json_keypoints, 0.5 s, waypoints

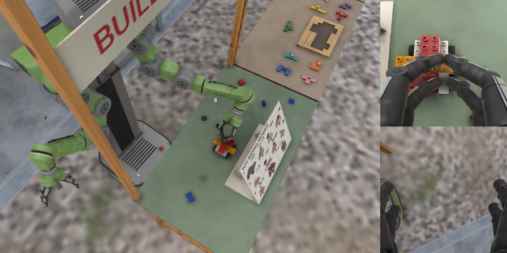R 158 -502 144, 20 -29 -94, -20 -95 25, 126, tips 18 -74 147, 18 74 147, -18 74 147, -18 -74 147. L 577 203 80, 2 -61 -79, -100 -4 0, 0, tips 18 7 146, 18 -7 146, -18 -9 146, -18 10 147. Base. Camera 836 -427 1387, -29 39 -87, 80 60 0
{"right": {"points": [134.3, -467.3, 256.3, 173.2, -432.4, 125.9, 143.4, -570.8, 161.7], "thumb": [18.4, -73.8, 146.7], "index": [18.4, 73.7, 146.7], "middle": [-18.4, 73.7, 146.7], "ring": [-18.4, -73.7, 146.7]}, "left": {"points": [575.1, 276.6, 175.0, 567.4, 202.5, 80.5, 587.4, 203.2, 80.4], "thumb": [18.4, 6.9, 145.8], "index": [18.4, -7.5, 145.7], "middle": [-18.4, -8.8, 146.2], "ring": [-18.4, 10.1, 146.6]}, "base": [0.0, 0.0, 0.000]}

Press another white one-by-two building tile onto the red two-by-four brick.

{"right": {"points": [134.4, -467.2, 256.3, 173.3, -432.2, 125.9, 143.4, -570.6, 161.6]}, "left": {"points": [573.6, 276.6, 184.8, 559.9, 201.9, 90.3, 594.5, 203.7, 90.2], "thumb": [18.4, 15.6, 146.4], "index": [18.4, -15.6, 146.7], "middle": [-18.4, -14.9, 146.7], "ring": [-18.4, 15.0, 146.7]}, "base": [-0.2, -0.1, 0.000]}
